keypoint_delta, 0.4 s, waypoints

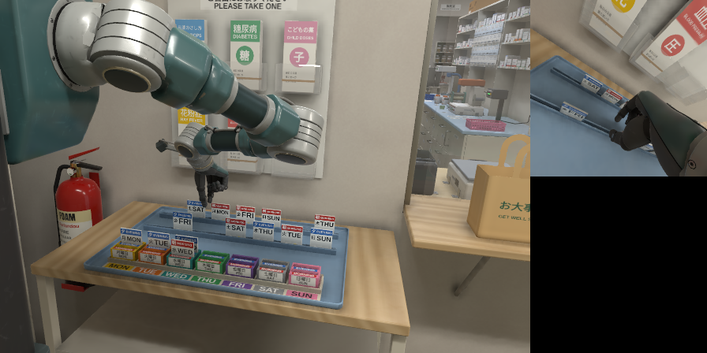R -151 400 1092, 0 100 2, 32 -2 95, 7, tips 15 31 124, 16 63 126, 6 43 73, -10 40 65, -21 39 59. Base. Camera 527, 1 28 96, 100 -3 0

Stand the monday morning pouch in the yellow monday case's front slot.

R520518601500500500500500500t500500500i499500499m500500501r500500500l500500500 B500500500
